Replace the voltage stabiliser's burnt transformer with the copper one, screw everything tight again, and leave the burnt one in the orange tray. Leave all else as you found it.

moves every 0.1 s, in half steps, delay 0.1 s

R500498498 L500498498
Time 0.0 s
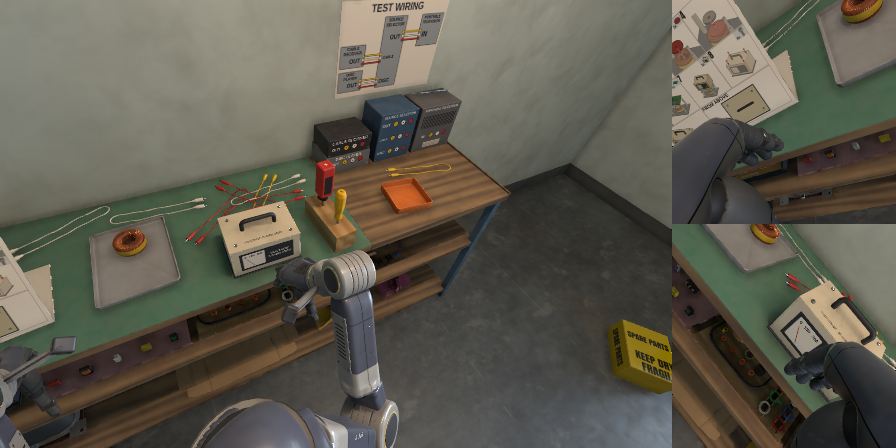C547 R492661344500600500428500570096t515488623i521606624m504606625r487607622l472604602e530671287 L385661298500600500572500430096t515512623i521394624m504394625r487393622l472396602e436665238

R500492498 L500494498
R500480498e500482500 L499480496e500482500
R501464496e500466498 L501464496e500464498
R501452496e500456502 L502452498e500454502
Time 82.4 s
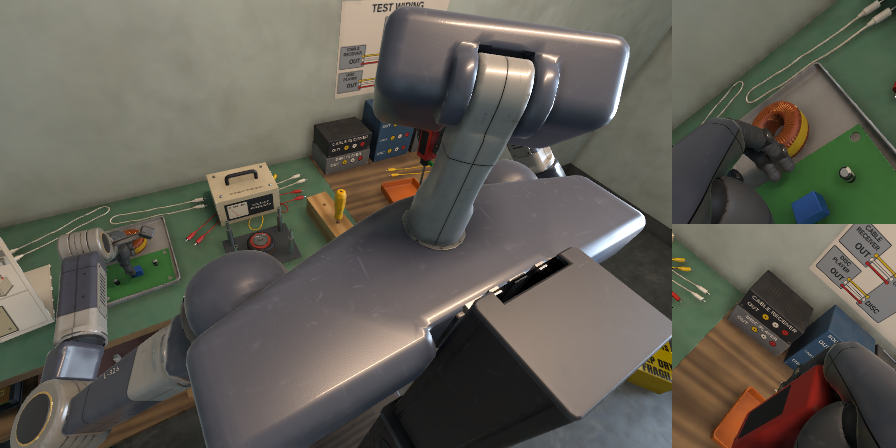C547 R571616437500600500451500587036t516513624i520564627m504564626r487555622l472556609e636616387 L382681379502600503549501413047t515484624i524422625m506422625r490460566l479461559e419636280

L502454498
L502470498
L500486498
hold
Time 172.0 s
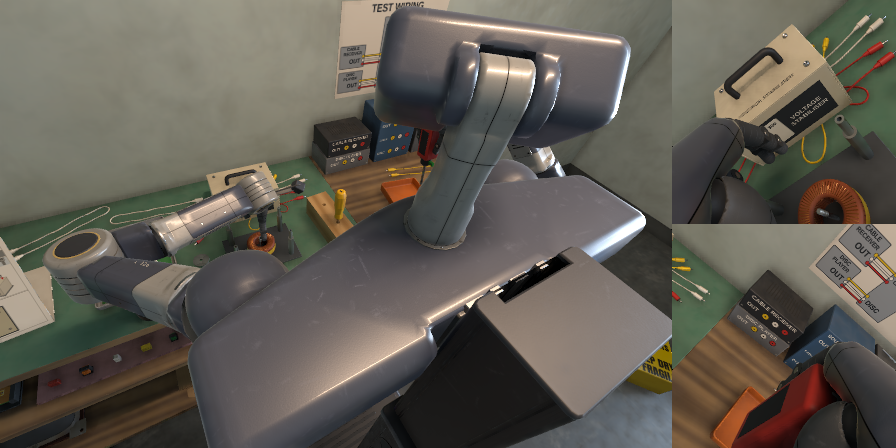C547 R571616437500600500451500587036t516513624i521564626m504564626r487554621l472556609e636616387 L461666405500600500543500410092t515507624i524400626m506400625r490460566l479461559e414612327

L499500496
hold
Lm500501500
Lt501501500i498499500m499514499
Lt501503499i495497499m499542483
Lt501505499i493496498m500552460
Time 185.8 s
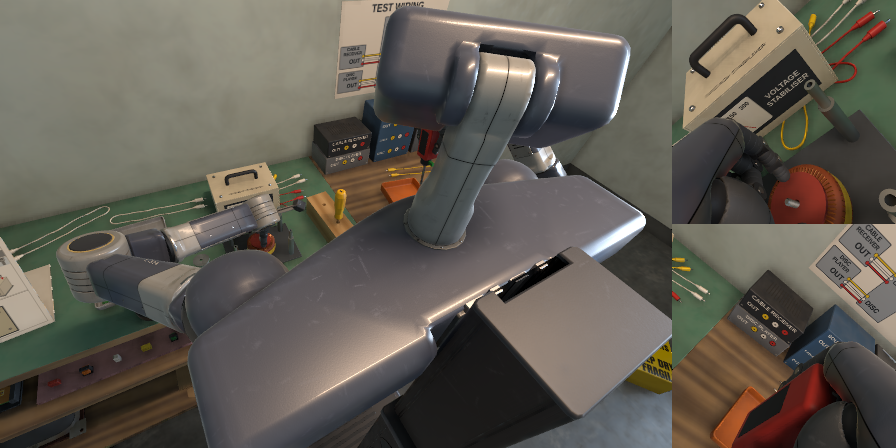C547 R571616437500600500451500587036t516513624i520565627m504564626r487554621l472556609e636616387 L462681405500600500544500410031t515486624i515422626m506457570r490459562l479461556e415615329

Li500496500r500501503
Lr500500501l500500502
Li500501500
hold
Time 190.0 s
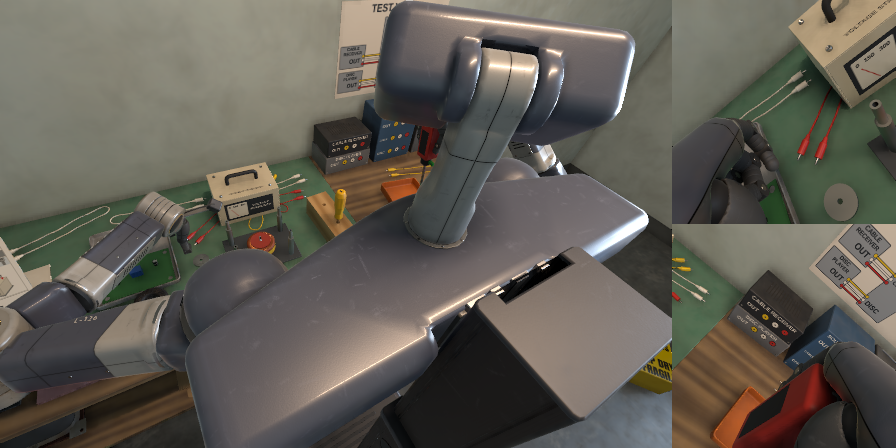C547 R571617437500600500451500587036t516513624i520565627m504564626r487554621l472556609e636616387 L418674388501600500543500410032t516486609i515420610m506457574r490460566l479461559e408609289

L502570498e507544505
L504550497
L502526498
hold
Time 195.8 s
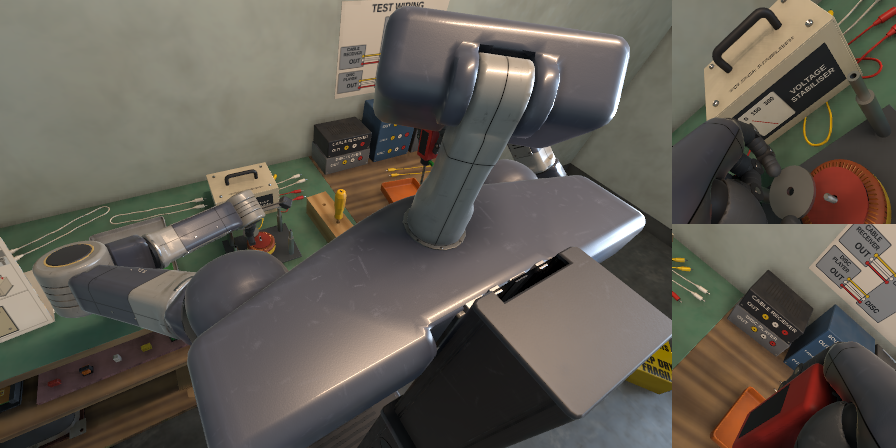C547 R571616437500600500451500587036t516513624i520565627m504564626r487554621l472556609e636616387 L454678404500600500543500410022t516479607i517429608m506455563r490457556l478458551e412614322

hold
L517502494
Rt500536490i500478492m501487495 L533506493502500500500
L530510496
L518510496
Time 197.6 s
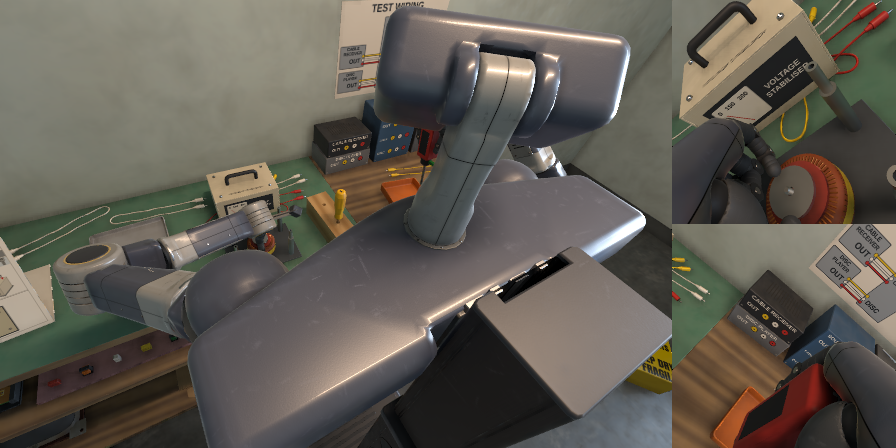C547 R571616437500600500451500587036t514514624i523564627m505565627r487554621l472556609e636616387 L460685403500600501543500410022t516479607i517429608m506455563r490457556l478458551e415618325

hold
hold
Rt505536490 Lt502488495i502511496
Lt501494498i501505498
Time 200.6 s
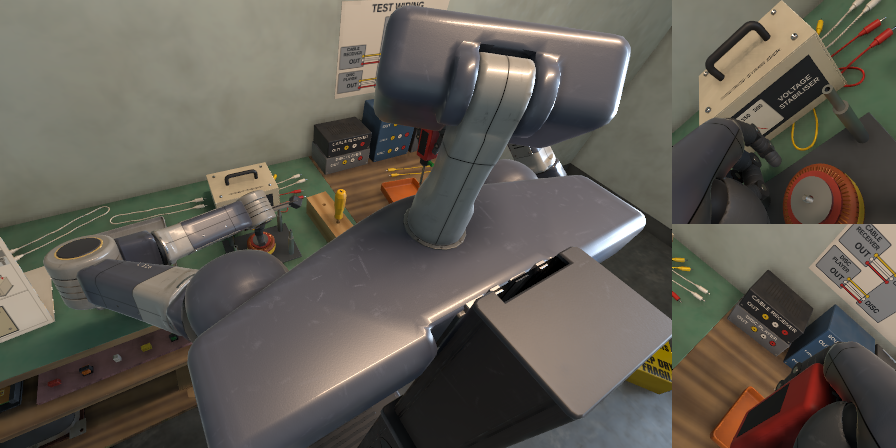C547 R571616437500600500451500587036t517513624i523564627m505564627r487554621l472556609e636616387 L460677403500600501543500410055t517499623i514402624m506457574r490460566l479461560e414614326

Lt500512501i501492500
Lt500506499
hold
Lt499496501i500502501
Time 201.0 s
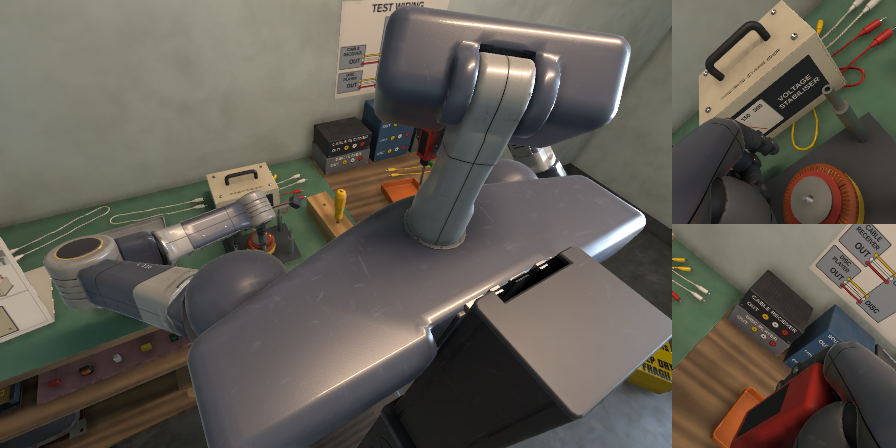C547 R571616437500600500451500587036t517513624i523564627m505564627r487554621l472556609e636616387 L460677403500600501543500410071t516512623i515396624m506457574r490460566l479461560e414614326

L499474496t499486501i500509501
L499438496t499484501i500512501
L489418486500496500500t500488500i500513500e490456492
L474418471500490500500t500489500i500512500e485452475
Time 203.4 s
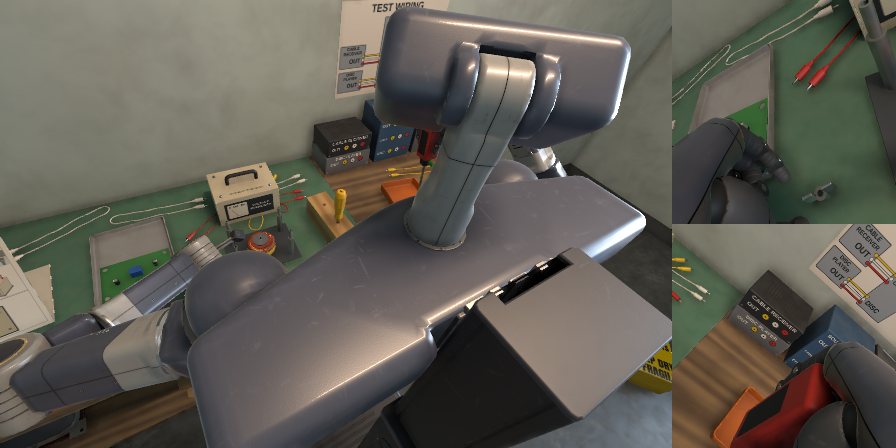C547 R571616437500600500451500587036t517513624i523564627m505564627r487554621l472556609e636616387 L427687372500600500573500431016t515474625i515431626m506457574r490460566l478461560e410617285

L498526502t501490498i501510498m500500499r500500499l500500499
L500522500t500499500i500502500m501500500
L500514498500500500500m500500501l501500500
Lm500500501
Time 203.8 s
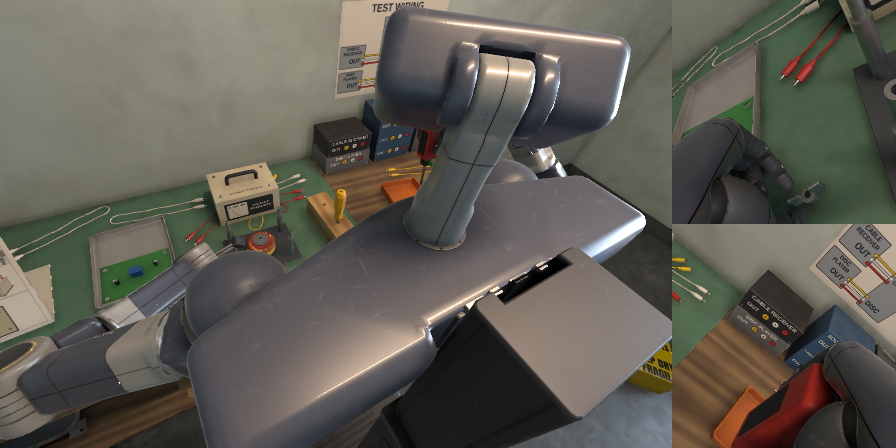C547 R571616437500600500451500587036t517513624i520564627m504564626r487554621l472556609e636616387 L427692373500600500571500430008t516470624i516436625m507457574r490460566l478461559e411619285

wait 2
Lt500494500i500506500
hold
Lt500494500i500506500
Lt500495500i501506500
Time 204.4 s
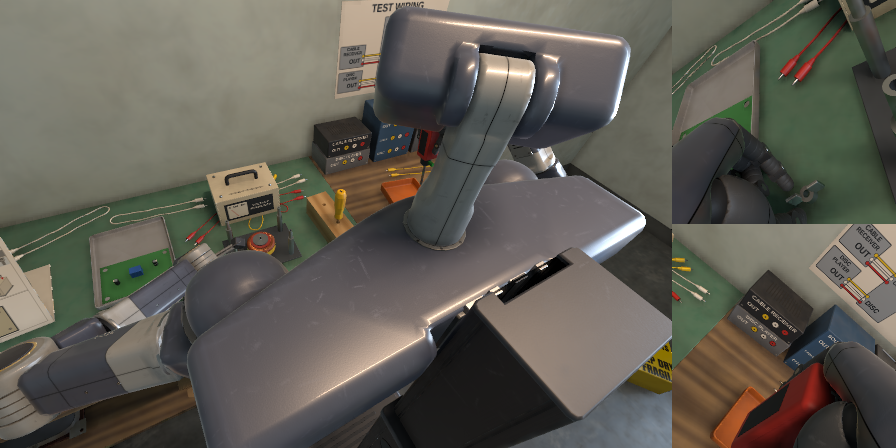C547 R571616437500600500451500587036t517513624i520564627m504564626r487554621l472556609e636616387 L427692373500600500571500430004t515467625i516440626m506457575r490460566l479461559e411620285

Rt501536491i500478492 Lt500495500i501506500
Lt500495500i501507500
Lt500495499i501506499
Li500504499
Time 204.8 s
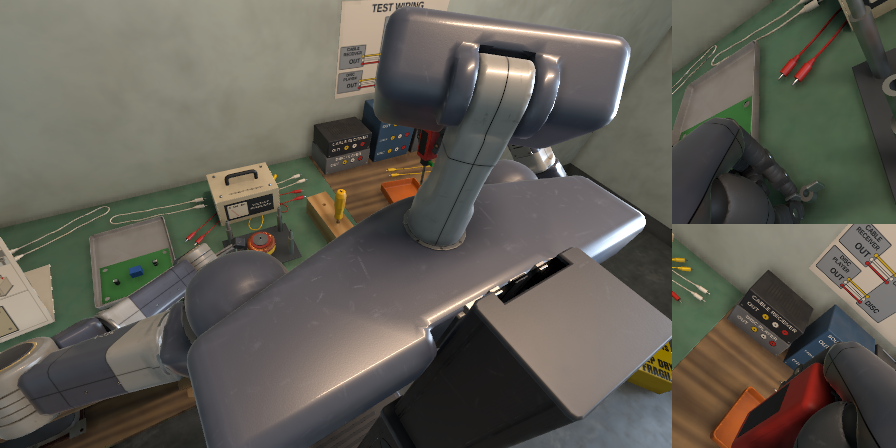C547 R571616437500600500451500587036t517513624i520564627m504564626r487554621l472556609e636616387 L427692373500600500571500430000t515462625i517446626m506457575r490460566l479461559e411620285

Lt500494498i501506498m500500499
Rt500536491 Lt501490496i502510496m500500497r500500497l500500498
Lt501487495i502514494
Li502513495m500500497r500500497l501500497
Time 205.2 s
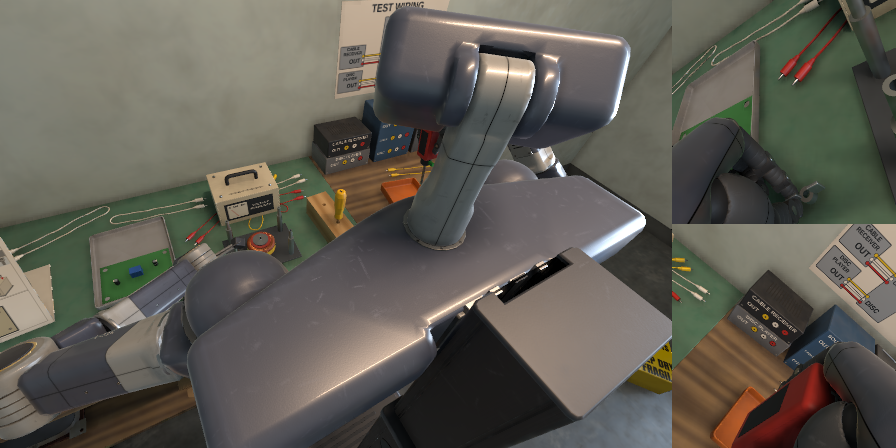C547 R571616437500600500451500587036t516513624i520564627m504564626r487554621l472556609e636616387 L427692373500600500571500430000t515461624i517447626m506457573r490460565l479461559e411620285

Lm500500497r500500497l501499497
Lm500500497
Lm500500497r500500497l500500498
Lt502488496m500500497r500499497l500500498
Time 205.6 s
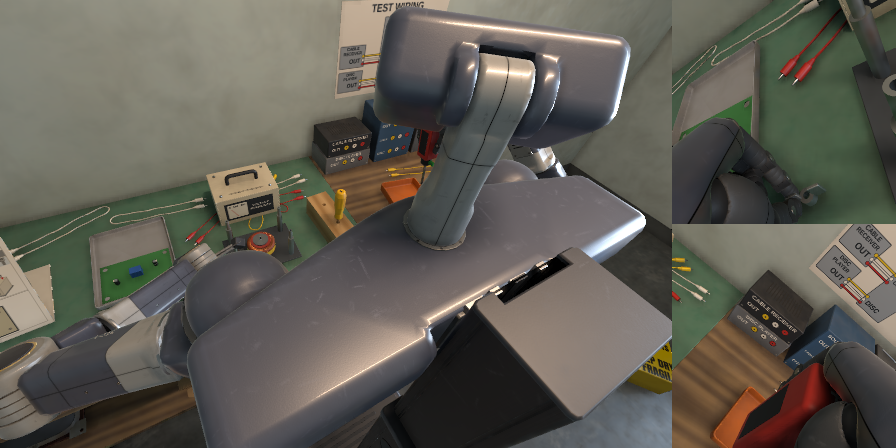C547 R571616437500600500451500587036t515513624i520564627m504564626r487554621l472556609e636616387 L427692373500600500571500430000t515460624i517448626m506457569r490460561l479460555e411620285

hold
Lm500500497r500499498l500499498
hold
Lm500500497r500499498l500499498
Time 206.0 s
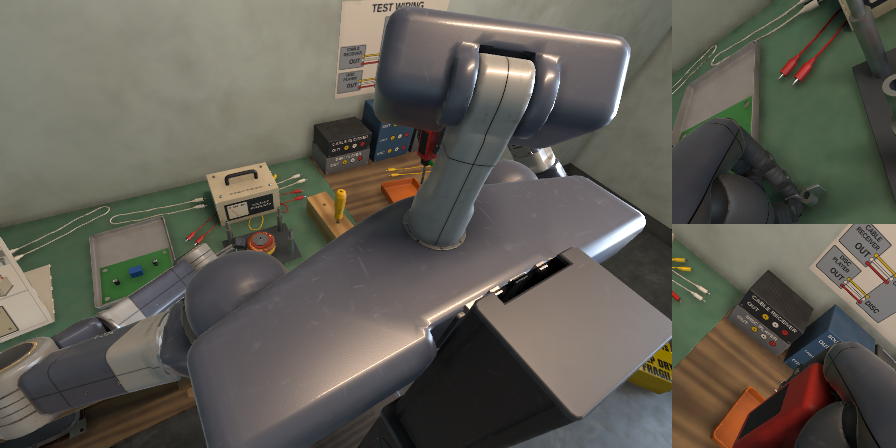C547 R571616437500600500451500587036t515513624i520564627m504564626r487554621l472556609e636616387 L427692373500600500571500430000t515460624i517448626m506456566r490459558l478460553e411620285

hold
hold
Rt503536491r500501500 L502482498m500498499r500499499l500499499e495484503
L502460498
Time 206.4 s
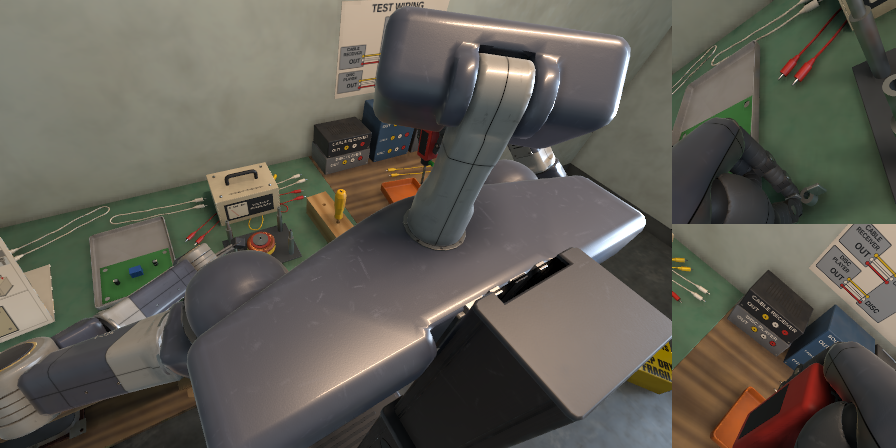C547 R571616437500600500451500587036t515513624i520564627m504564626r487555621l472556609e636616387 L427691373500600500571500430000t515460624i517448626m506456563r490458556l478459551e410618286

L500434498
L500414498e489446496
L500400498e489434498
L502394500e494438501
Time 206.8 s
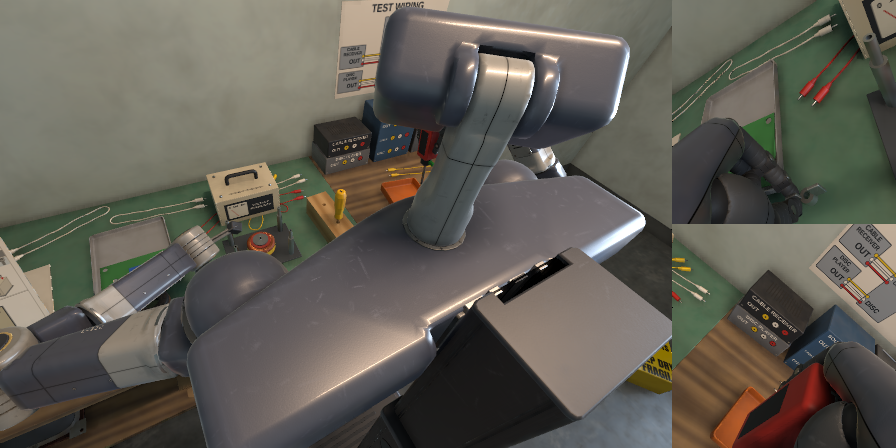C547 R571616437500600500451500587036t516513624i520564627m504564626r487555621l472556609e636616387 L427676373500600500571500430000t515460624i517448626m506455563r490458556l478458550e409611285

L508406509500506500500e496444509
L514426518500514500500
L519452523500524500500
L520476527500532500500
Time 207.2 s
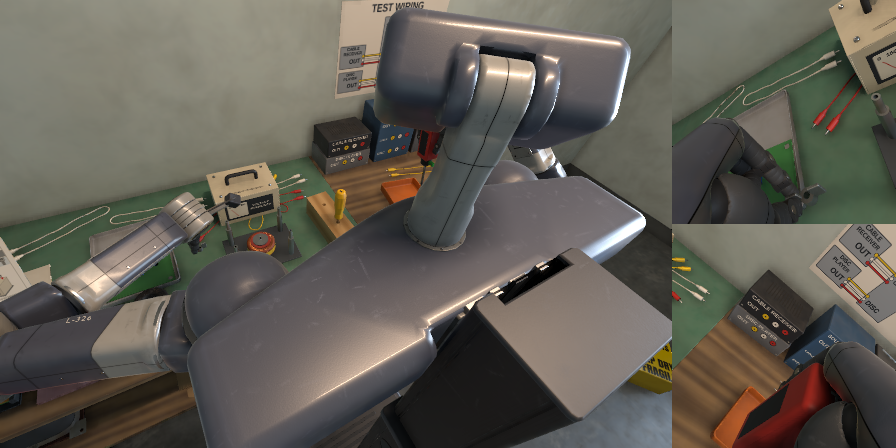C547 R571616437500600500451500587036t516513624i520564627m504564626r487555621l472556609e636616387 L429656376499600500564500423000t515460624i517448626m506455563r490458556l478458550e408598286

L522492530500536500500
L525498532500538500500e497494515
L525498534502538498500t503488496r499499500
L526498536502536500500
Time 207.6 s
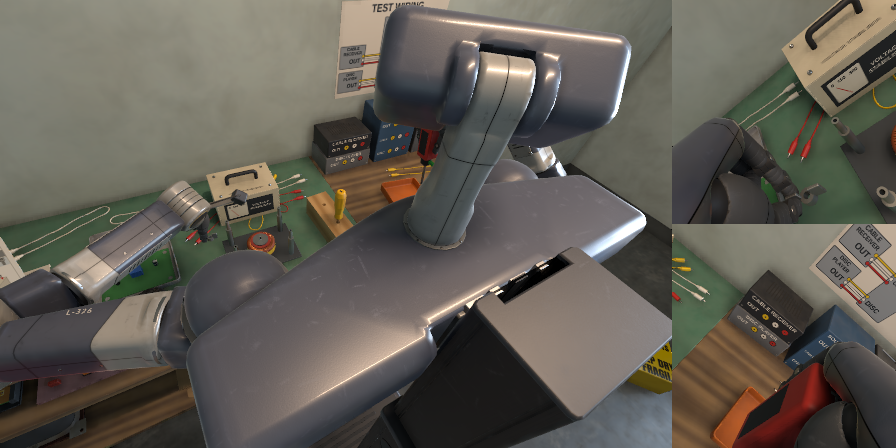C547 R571616437500600500451500587036t516513624i520564627m504564626r487555621l472556609e636616387 L434655383500600500542500409000t515460624i517448626m506455563r490458556l478458550e407597289

L528500535500536500500
L528500535500538500500
L526498536502538500500
L525498534502536500500e500500531
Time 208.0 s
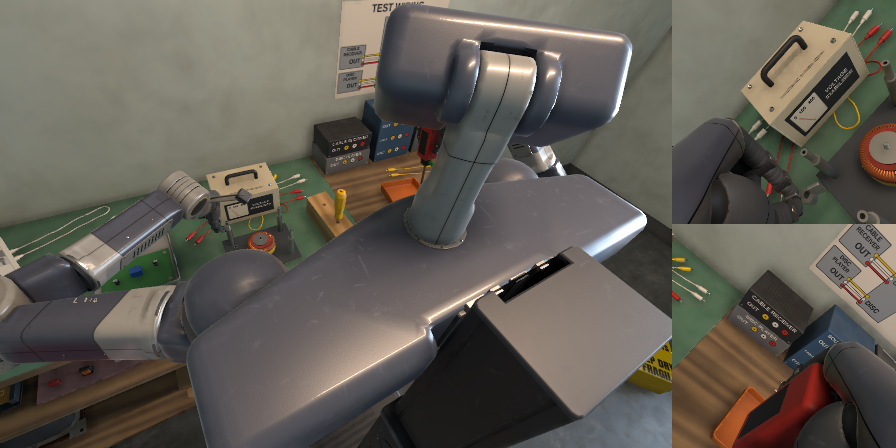C547 R571616437500600500451500587036t516513624i520564627m504564626r487555621l472556609e636616387 L441656392500600500512500401000t516460624i517448626m506455563r490457556l478458550e407597296

Re500498502 L525498534500536500500e501500535
L528498535500538500500e502506538
L528498535502538500500e500514539
L526498536502538500500e502514540
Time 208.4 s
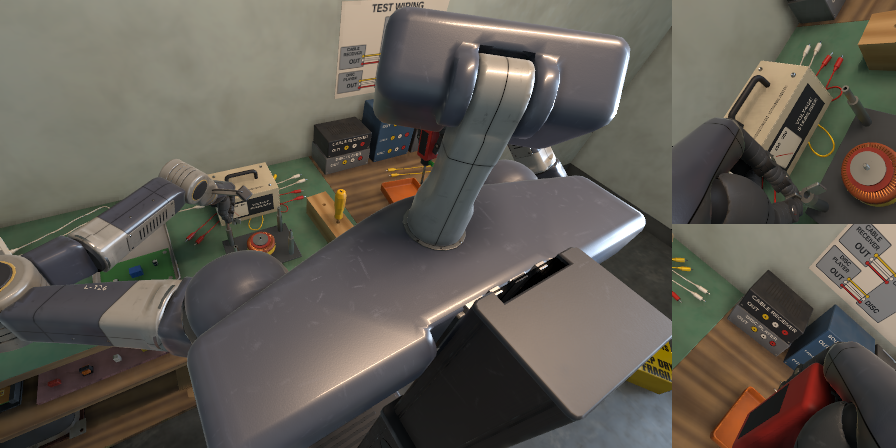C547 R571616437500600500451500587036t516513624i520564627m504564626r487555621l472556609e636616387 L446655399500600500487500401000t516460624i517448626m506455563r490457556l478458550e407597302

L525500534500536500500
L524504530500536500500
L522508526502538500500
L517518523502534500500
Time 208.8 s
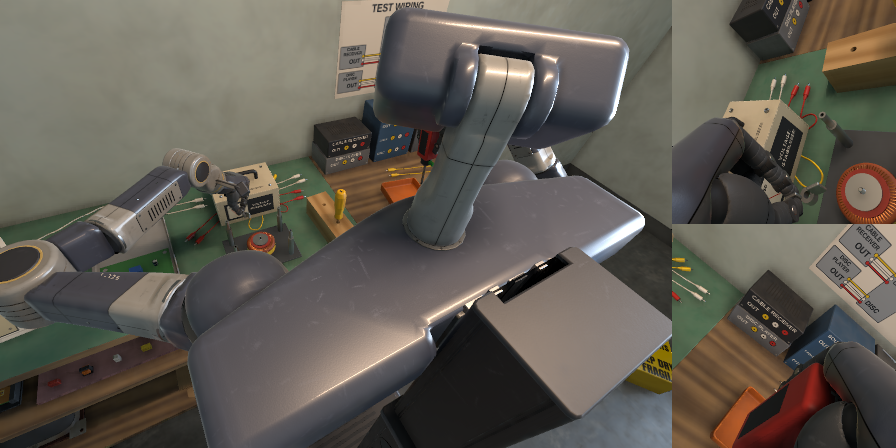C547 R571616437500600500451500587036t516513624i520564627m504564626r487555621l472556609e636616387 L452656408500600500456500410000t516460624i517448626m506455563r490457556l478458550e408603313

L514548518500520500500e510536529
L511576514500508500500e511540522
L506576507e508538511
L502556500
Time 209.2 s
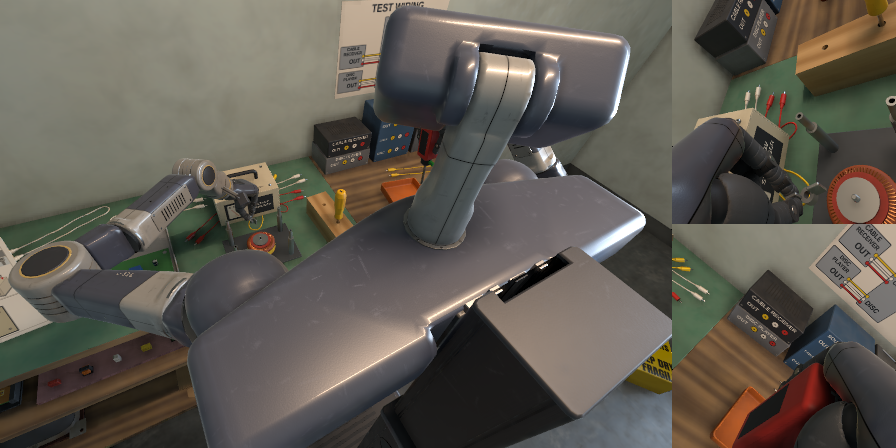C547 R571616438500600500451500587036t516513624i520564627m504564626r487555621l472556609e636616387 L454670412500600500448500415000t516460624i517448626m506455563r489457556l478458550e411611318

L499528496
hold
hold
L500498498
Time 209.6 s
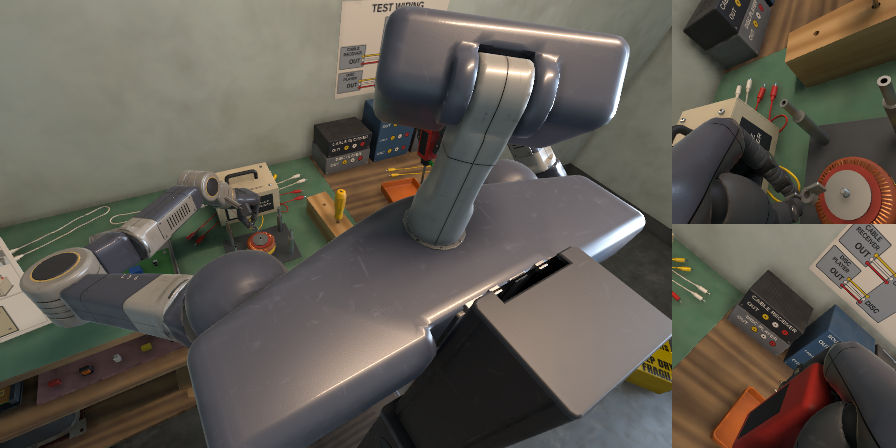C547 R571616437500600500451500587036t516513624i520564627m504564626r487555621l472556609e636616387 L454674411500600500448500415000t516460624i517448626m506455563r489457556l478458550e411614318

L501500496502500500500
L511502484507500494500
L521502471510500490500
L519506474510500490500
L513508483507500493500
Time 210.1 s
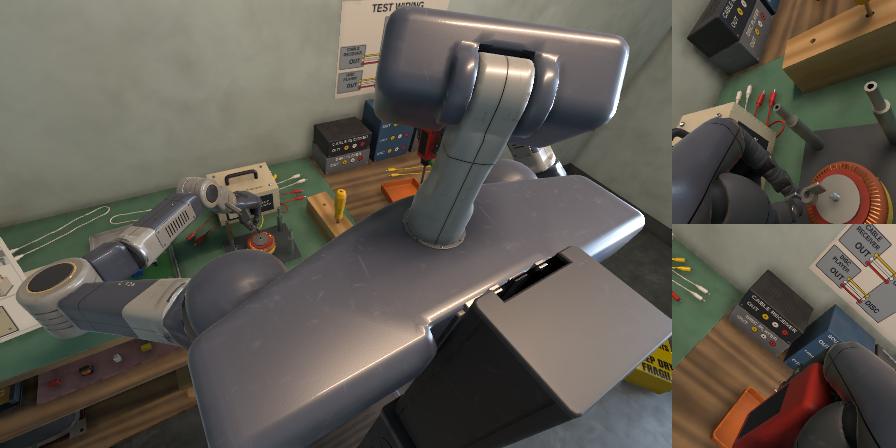C547 R571616438500600500451500587036t516513624i520564627m504564626r487555621l472556609e636616387 L457675409504600504448506415000t516460624i517448626m506455563r489457556l478458550e410616314

L506506491
hold
hold
hold
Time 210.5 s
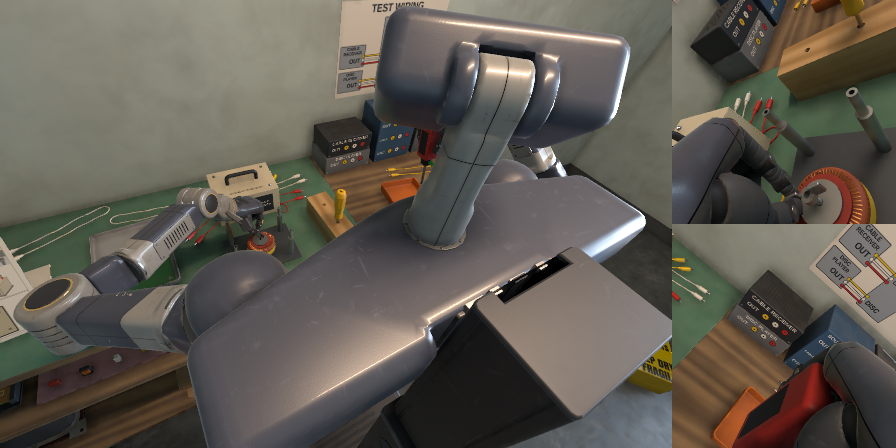C547 R571616437500600500451500587036t516513624i520564627m504564626r487555621l472556609e636616387 L459676407507599507448510415000t516460624i517448626m506455563r489457556l478458550e411619310

hold
L502502498
L502506498
L500506498
L500506498
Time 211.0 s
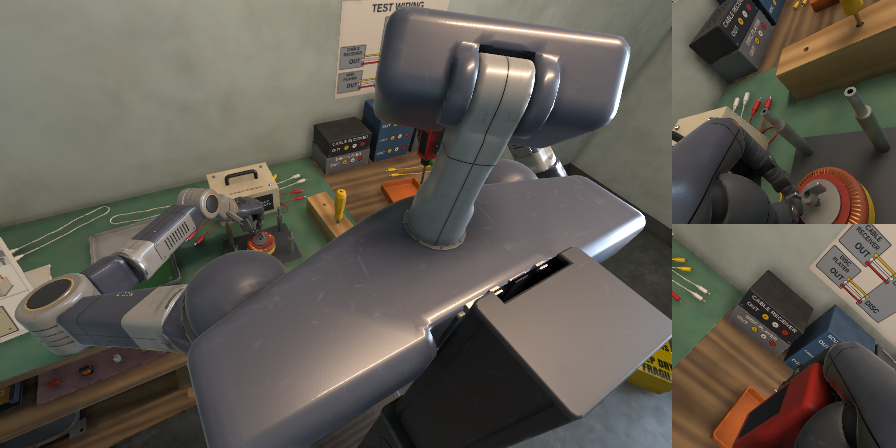C547 R571616437500600500451500587036t516513624i520564627m504564626r487555621l472556609e636616387 L459677407507600507448510415000t516460624i517448626m506455563r489457556l478458550e411620311

L500506498
L500506498t504488496
hold
hold
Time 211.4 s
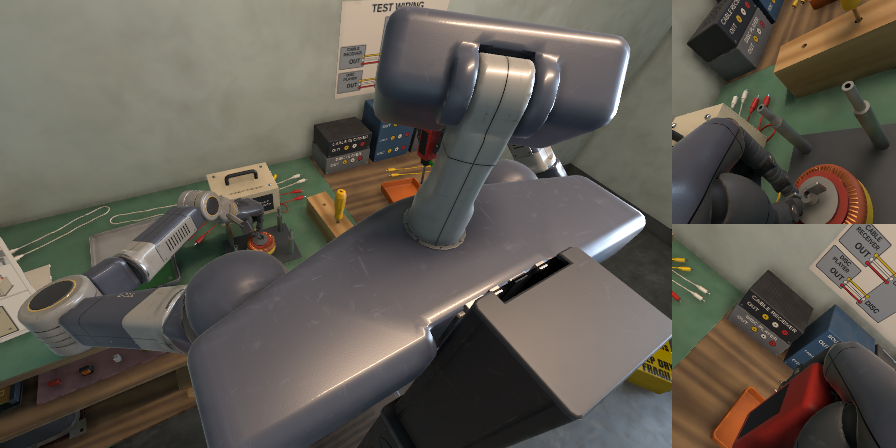C547 R571616437500600500451500587036t516513624i520564627m504564626r487555621l472556609e636616387 L459678407507600507448510415000t516461624i517448626m506455563r490457556l478458550e411621311

hold
Lt501494498i500506498
Lt499500500i500499500
Lt500502500i500499500
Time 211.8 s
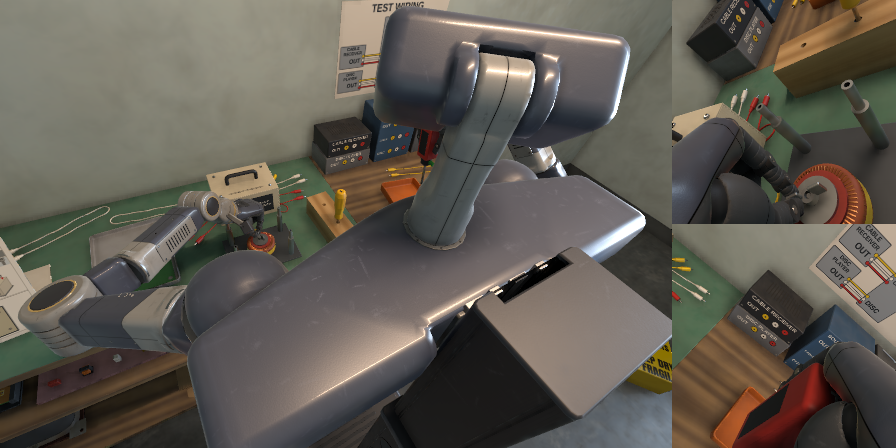C547 R571616437500600500451500587036t516513624i520564627m504564626r487555621l472556609e636616387 L459678407507600507448510415000t516461624i517447626m506455563r489457556l478458550e411621311

Lt500502500i500497500
Lt501503500i500497500
Lt500507500i499491500m500500502r500501502l500501501
Lt500510500i499488500m500502506r501503504l501503503
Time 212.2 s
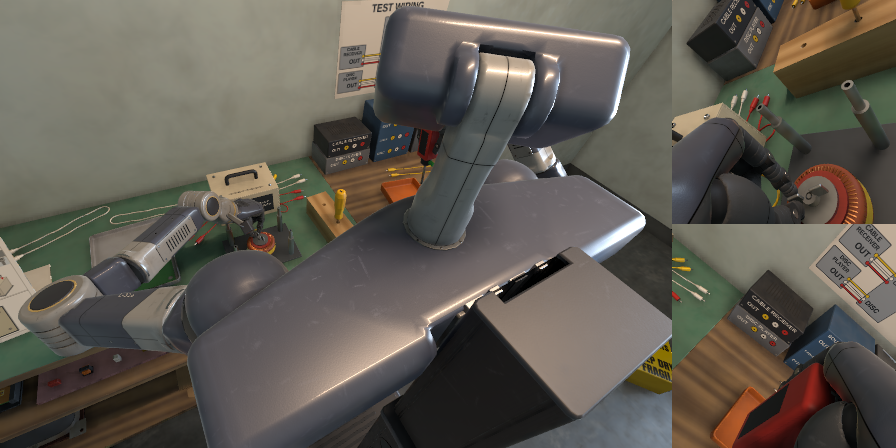C547 R571616437500600500451500587036t516513624i520564627m504564626r487555621l472556609e636616387 L459678407507600507448510415000t516464624i517445626m506454563r489457556l478458550e411621311

Lt499507500i498491500m500501504r500501505l501501504
Lt499504500m500501506r500501503l501501506
Lm500499504r500499504
Ll500501504
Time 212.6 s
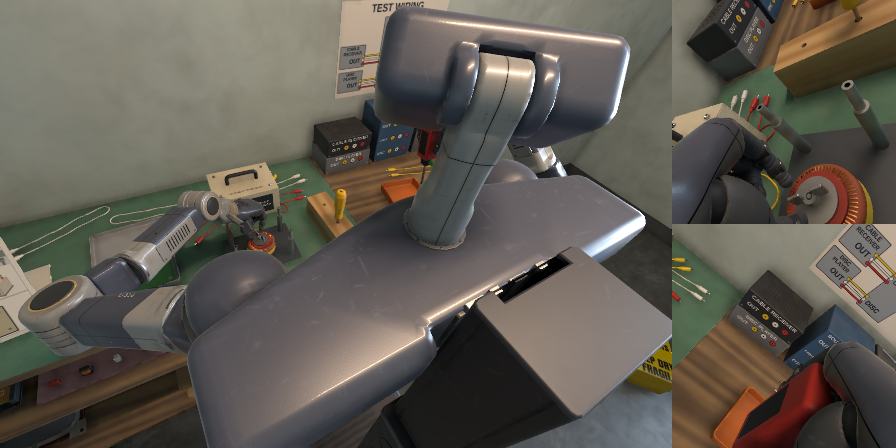C547 R571616437500600500451500587036t516513624i520564627m504564626r487555621l472556609e636616387 L459678407507600507448510415013t515472624i515434626m506456568r490459561l478460555e411621311

Lm500500502r500500503
Lm500500502
Ll501500501
Lm500500502r500501501
hold
Lr500501501
L498490498500498500500t500507500i500492500m500501501r500500501e496488501
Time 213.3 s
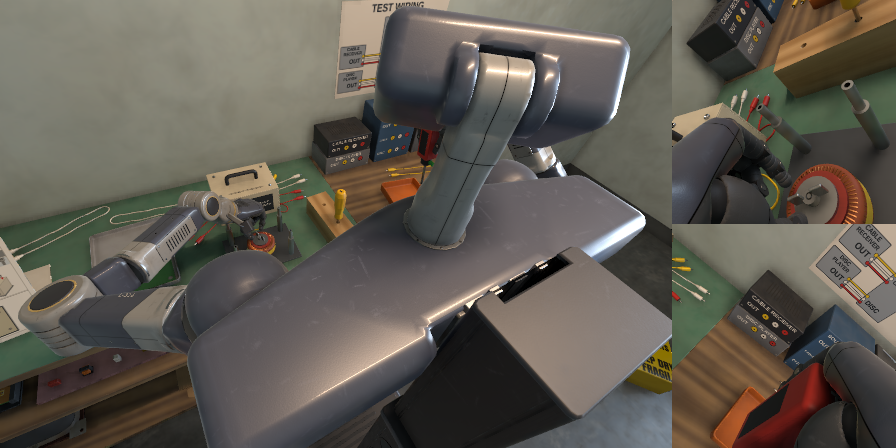C547 R571616437500600500451500587036t516513624i520564627m504564626r487555621l472556609e636616387 L459678407507600507448510415013t515473624i515434626m507456574r490460565l479461560e411621311

L495472497500492500500t500512500i500488500
L493468497500484500500t500510500
L496480499498474500500
L498492498496468501500
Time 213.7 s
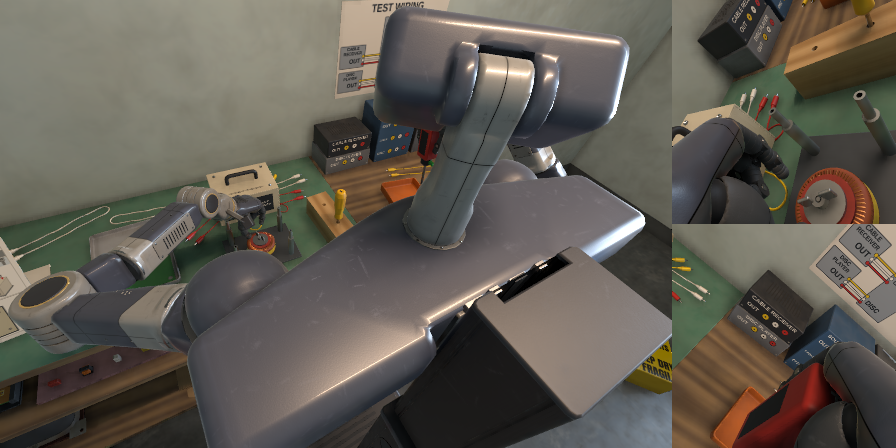C547 R571616437500600500451500587036t516513624i520564627m504564626r487555621l472556609e636616387 L458674407506600507456509411029t515483624i515422626m507457575r490460566l479461560e410616310

L498496498496466501500
L498498498496466501500e500490510
L498498498496464501500
L498496498496464503500
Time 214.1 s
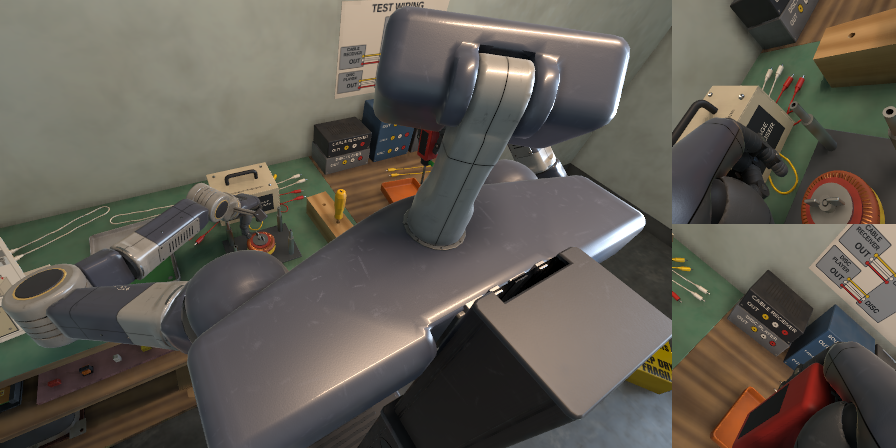C547 R571616437500600500451500587036t516513624i520564627m504564626r487555621l472556609e636616387 L457673407504600506477506403030t515484624i515422626m507457575r490460566l479461560e409614311

L496496499498466500500
L496498499498466500500
L498498498496466501500e507508523
L496498499496464501500
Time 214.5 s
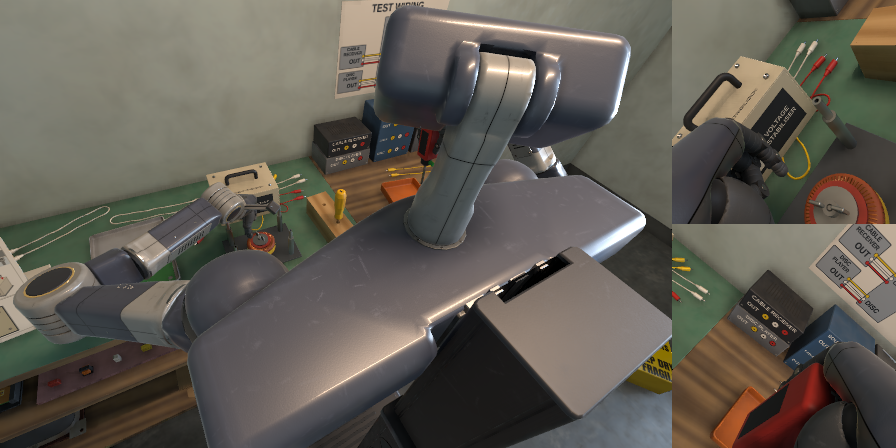C547 R571616437500600500451500587036t516513624i520564627m504564626r487555621l472556609e636616387 L456673407502600504507504400030t515484624i515422626m507457575r490460566l479461560e411617315

L494498501496464503500
L496498499496468501500
L496498499498470500500
L498498498498476500500
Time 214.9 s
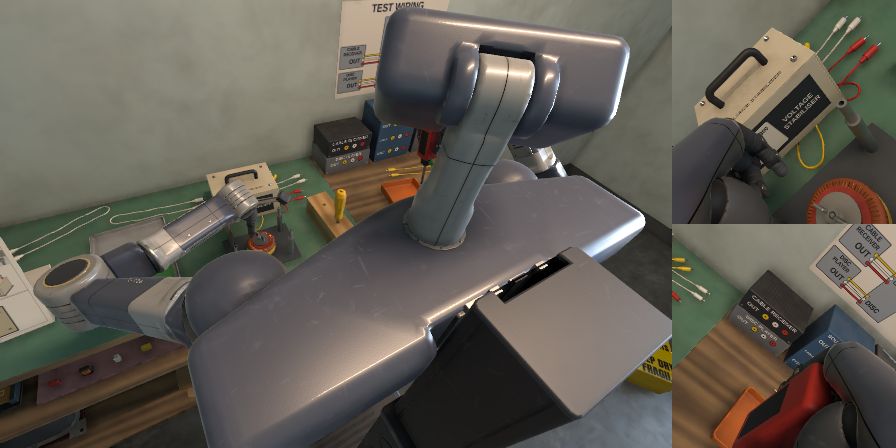C547 R571616437500600500451500587036t516513624i520564627m504564626r487555621l472556609e636616387 L455672407501600501532501405030t515484624i515422626m507457575r490460566l479461560e413619320

L498500498498482500500
Rt501536490i500477491m501488495 L498500498498488502500
hold
L499498496
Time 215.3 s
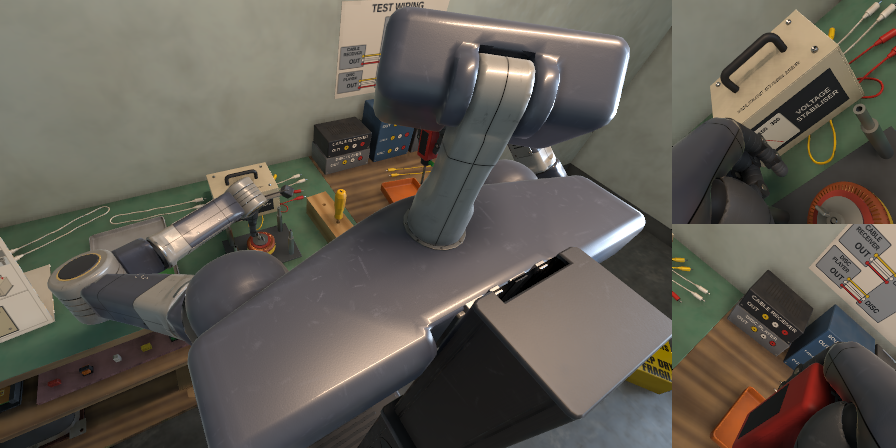C547 R571616437500600500451500587036t516513624i521564627m505564626r487555621l472556609e636616387 L455672408500600500543500410030t515484624i515422626m507457575r490460566l479461560e414620323

Le498492500
hold
Rt505536491i496478492m499487495r500499500
L500506502
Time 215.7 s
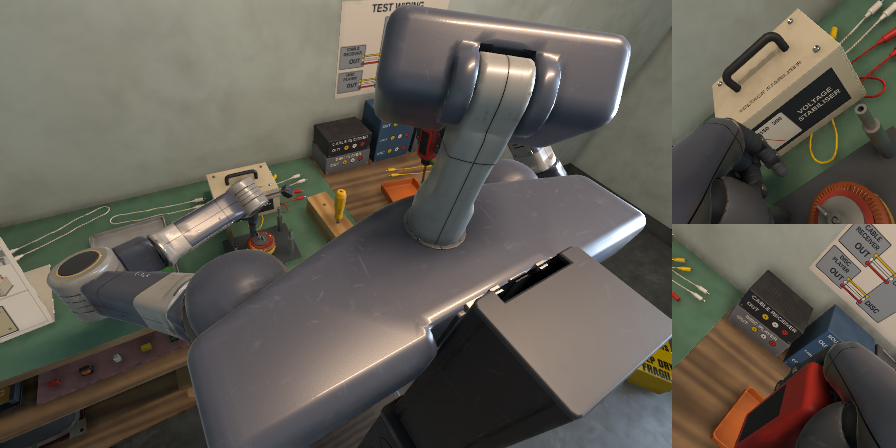C547 R571616437500600500451500587036t513513624i523564627m506565627r487555621l472556609e636616387 L455672408500600500543500410030t515484624i515422626m507457575r490460566l479461560e414619323

L502516508500500498500
L502522510
L501524504
L498518500
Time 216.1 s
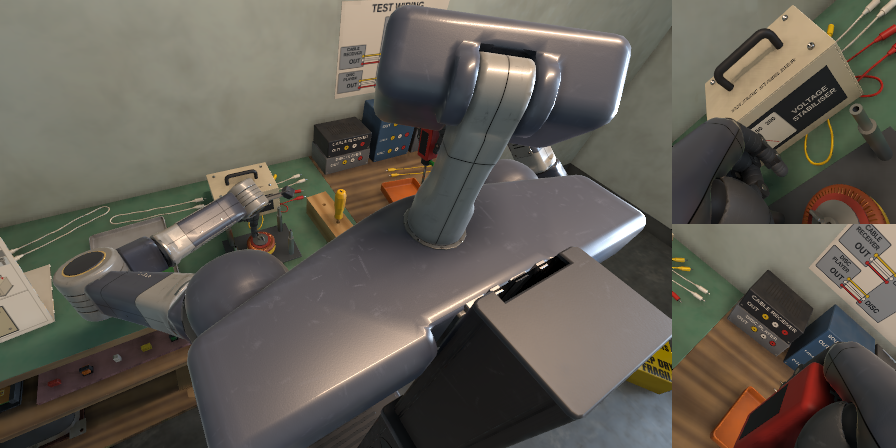C547 R571616437500600500451500587036t515513624i520564627m504564626r487554621l472556609e636616387 L455676410500600500543500410030t515484624i515422626m507457575r490460566l479461560e415622324

L495508503
L495500507
L496498509
L498498511
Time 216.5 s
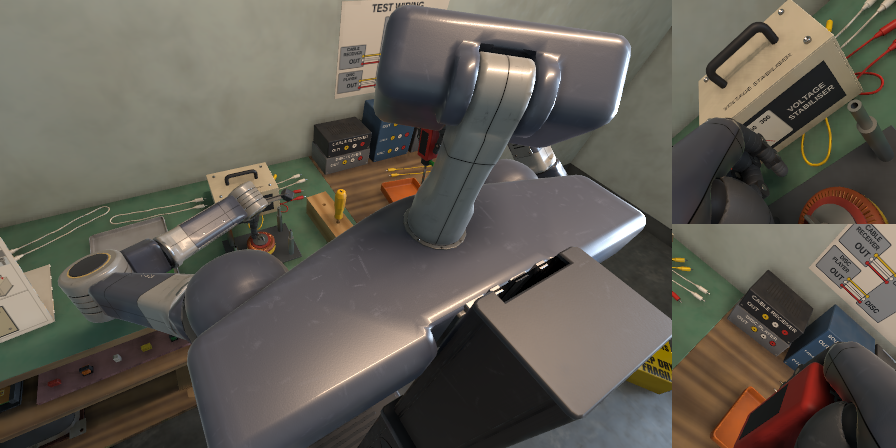C547 R571616437500600500451500587036t515513624i520564627m504564626r487554621l472556609e636616387 L454678411500600500543500410030t515484624i515422626m507457575r490460566l479461560e416622325

L500498510
L502498510
Rt505536491i500477491r500501501 L504498511
L506500511t502497500
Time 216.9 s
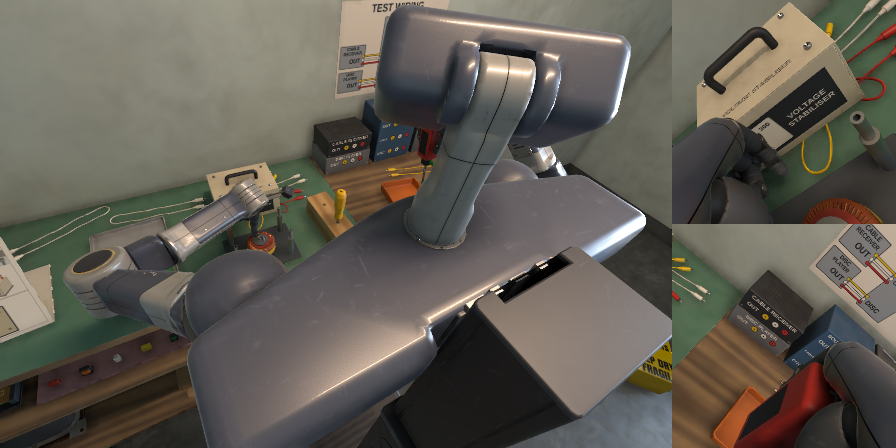C547 R571616437500600500451500587036t515513624i520564627m504564626r487554621l472556609e636616387 L454678413500600500543500410033t513487624i515422626m507457575r490460566l479461560e416622327

L510500508t503496500e505494515
L513498505t504496500
L515498503
L516498501t505497500
